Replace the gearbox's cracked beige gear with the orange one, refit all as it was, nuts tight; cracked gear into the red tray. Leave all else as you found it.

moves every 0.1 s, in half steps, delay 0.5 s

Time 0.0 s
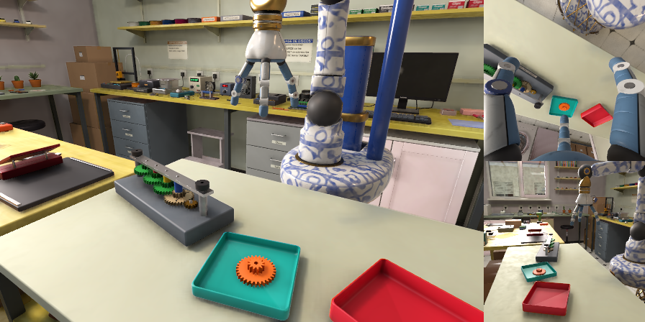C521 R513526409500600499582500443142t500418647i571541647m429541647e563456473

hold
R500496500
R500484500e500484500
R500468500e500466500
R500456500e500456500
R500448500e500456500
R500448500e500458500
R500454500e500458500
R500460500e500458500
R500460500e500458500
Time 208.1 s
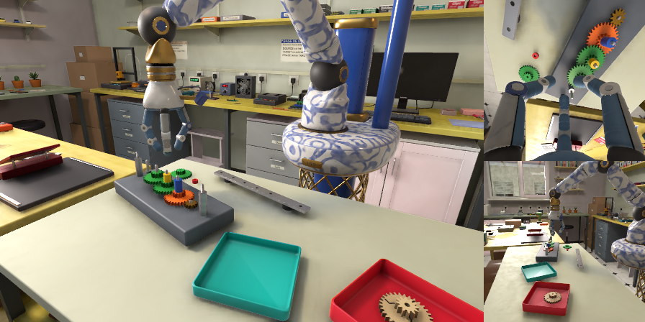C521 R459551407499600500428500430034t500475647i521513647m478512647e521451439

R503552507
R501526503
R500508500
hold
hold
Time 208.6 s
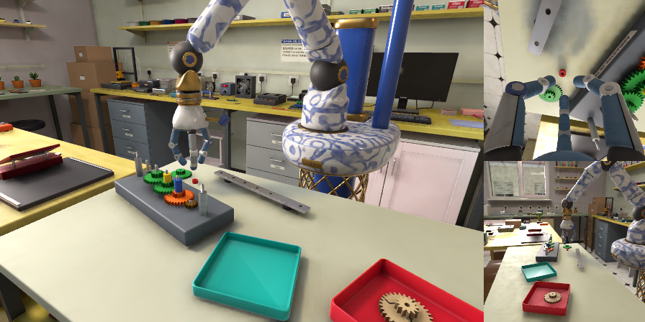C521 R468568421500600500430500429034t500475647i521513646m478512647e523448444

hold
hold
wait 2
R502512501t500501500i499499500m501499500
R503522502t500505499i495496498m506497498
R502526501t500502500i499499500m502499500
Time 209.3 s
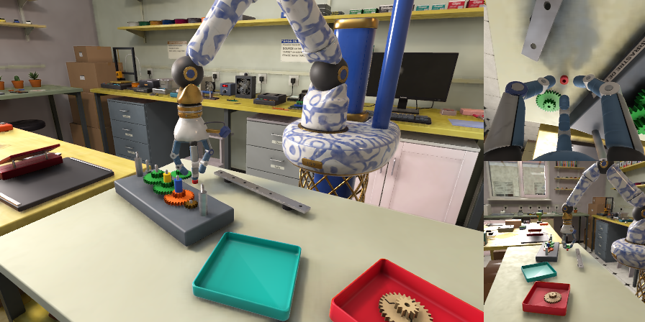C521 R469574422500600500430500429034t500475647i521513646m478512647e519451443

R500520500499500502500t500503499i496498499m504498499e493510488
R500512500t500507497i491495496m509495496
Rt500501500i499499500m501499500
Rt500504499i495497498m505497498
Rt500496502i505503503m495503503
Rt500498502i502501502m499501502
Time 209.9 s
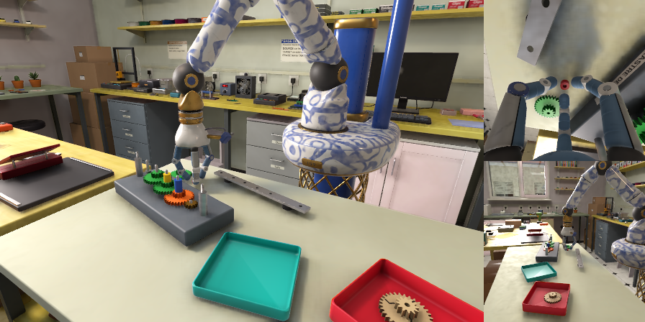C521 R469578422500600500430500429027t500478646i519511646m481511646e517453442

Rt500501502i500500502m500500502
Ri498499501m502499501
Rt500504501i497498501m503498501
Rt500505500i496498500m504498500
Rt500505500i496498500m504498500
Rt500506500i495497500m505497500
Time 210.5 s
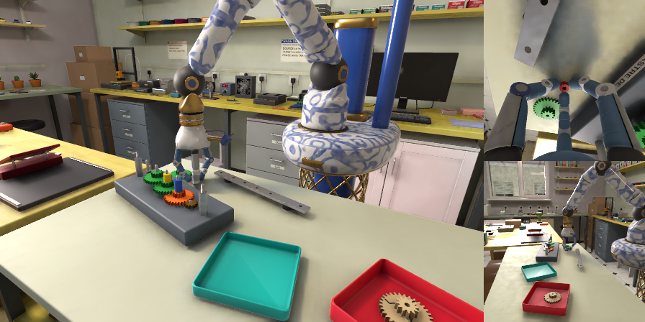C521 R469579422500600500430499429020t500481645i516509645m485509645e517453441

Rt500503498i496498498m504498498
Rt500505496i493496495m508496495
Rt500505496i493496495
Rm507496496
Rt500505498i494497497
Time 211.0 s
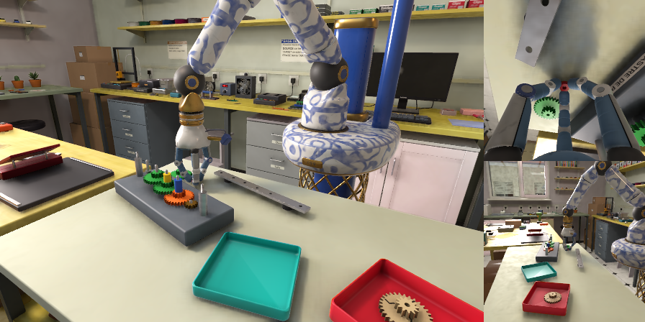C521 R469578422500600500430500429013t500486647i513507647m487507647e517453441

hold
hold
R500500500
R500488500
R500470500
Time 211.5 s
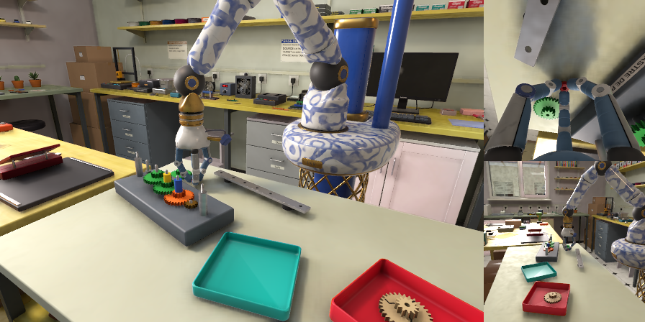C521 R469579422499600500430499429011t500486646i512507646m488507646e517453441

R499444497
R497422493
R490410486
R483410475
R472426455501498498500
R459448438
R450476422
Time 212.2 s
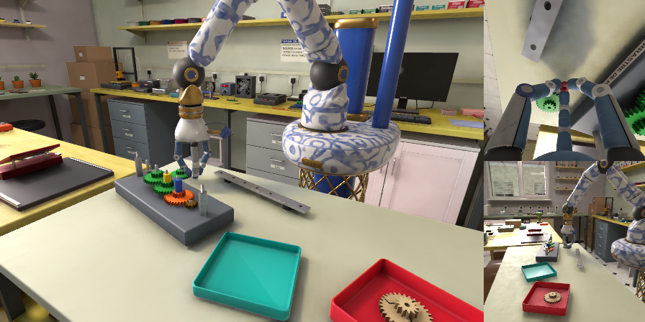C521 R469572422499600500430499429011t500486646i512507646m488507646e520450442

R448496419
R456510431
R468516450
R482516472
R493514488
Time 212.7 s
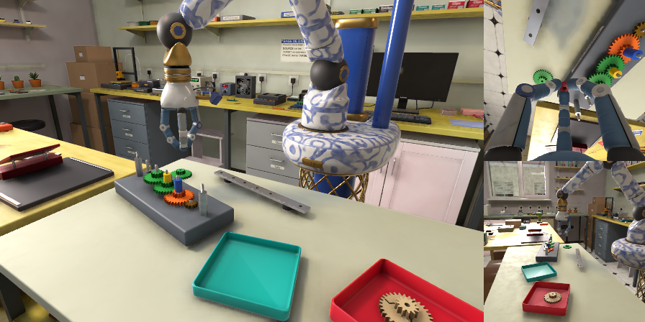C521 R463551412500600500431500428011t500486646i512507646m488507646e525447443

hold
R501502503499500502500
hold
hold
R500500500
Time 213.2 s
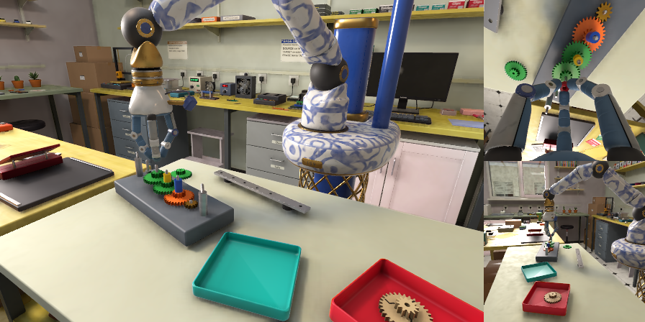C521 R453553397500600500431501428011t500486646i512507646m488507646e517458434

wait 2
R498504499
R498508499
R498510499
R500508500
R500508500i493498497
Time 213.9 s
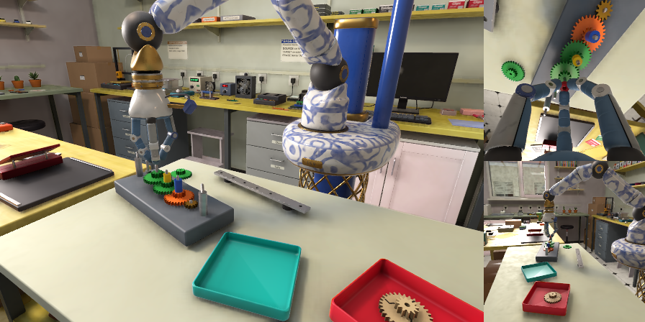C521 R453554397500600500431500428011t500486646i512507646m488507646e517458434

R500508500
hold
hold
hold
R500508500
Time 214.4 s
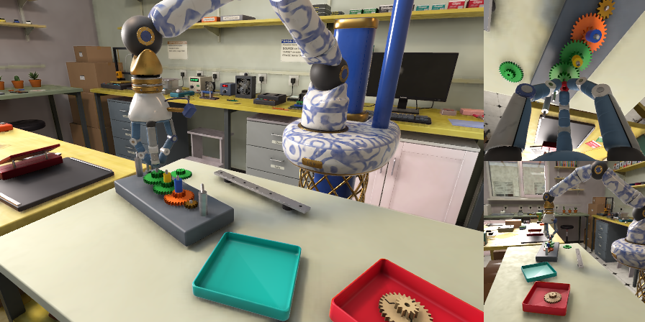C521 R452556396500600500431500428011t500486646i512507646m488507646e516459433

R500516500
R500518500
R500512500
R500506500
hold
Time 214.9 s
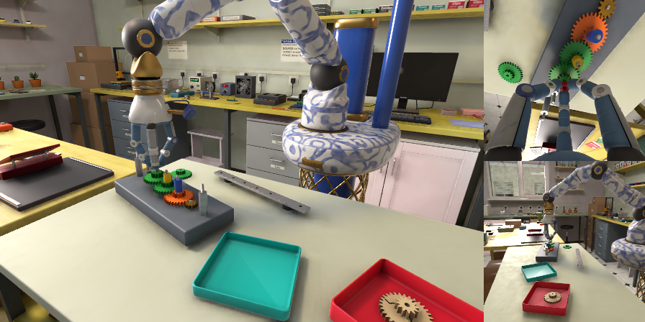C521 R452557396500600500431500428011t500486646i512507646m488506646e516459433

hold
Rt500502499i497498499m504499499
Rt500501500i499500500m501500500
R500502500t500499500i501501500m499501500
Rt500498500i502501500m498501500
R500502500t500498500i502501500m498501500
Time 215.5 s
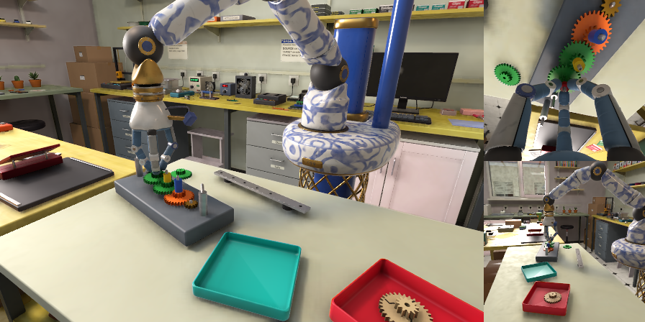C521 R452560396500600500431500428011t500486646i512507646m488506646e515461433

Rt500497500i503502500m497501500
Rt500492500i509505501m493504500
Rt500490500i513507501m492505500
Ri510505501m493505500
Ri504502500
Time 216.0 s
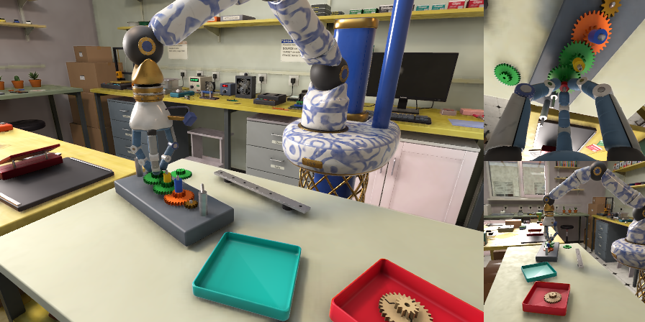C521 R452560396500600500431500428014t500484646i513508646m487507646e515461433

hold
hold
R500492500
R500478500i499500500
R500464500
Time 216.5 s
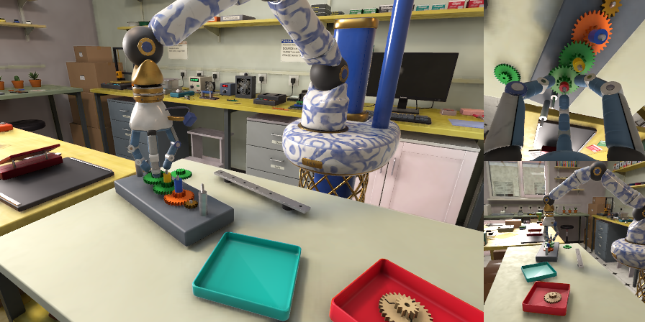C521 R452560396500600500431500428036t500474647i524514647m478512646e515461433

R502452501
R503456521
R506470557
R509486585
R512496596
R512506596
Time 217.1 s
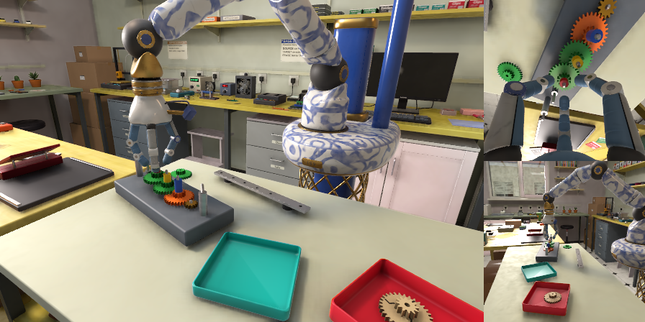C521 R452556396500600500431500428037t500473647i523514646m477513646e516459433

R512520596501500498500
R510540583
R508564565
R506576542
R503570521
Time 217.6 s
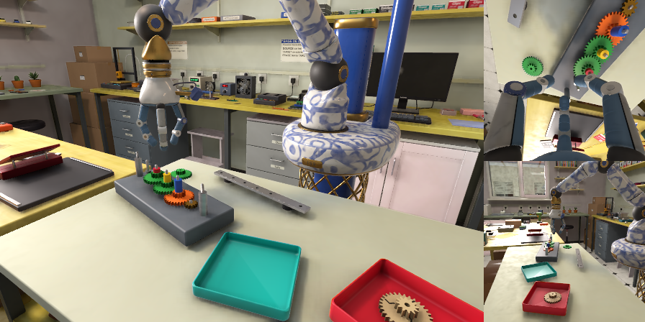C521 R454549412499600499431499428037t500473647i523514646m477513646e520450442

R502552508
R501530503
R500512500
hold
hold
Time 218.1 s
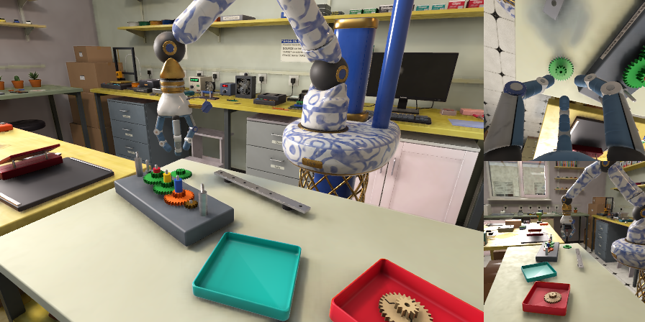C521 R457562432500600500431500428037t500473647i523514646m477513646e518449449

hold
R500500500
hold
hold
hold
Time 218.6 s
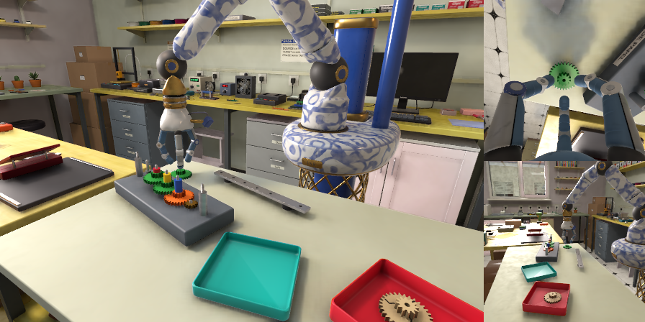C521 R457570433500600500431500428037t500473647i523514646m477513646e514452448

R500512500
R499526502500502500500
R499532502
R500530500
R500518500
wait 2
Rt500505500i496498500m503498500
